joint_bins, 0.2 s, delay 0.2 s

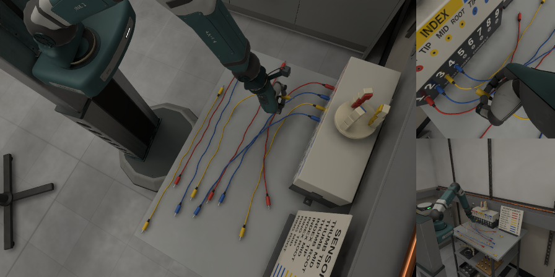R joints -10 53 104 -2 108, 633 124 101, 40 65 -65, 15 -74 -65, 1, tips 18 36 105, 18 57 107, 6 46 62. Torso joints 809. Base. Camera 642 -305 945, -22 25 -94, 94 33 -13

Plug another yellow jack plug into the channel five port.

134 145 101 145 146 0 128 130 127 128 126 127 128 128 128 128 128 128 128
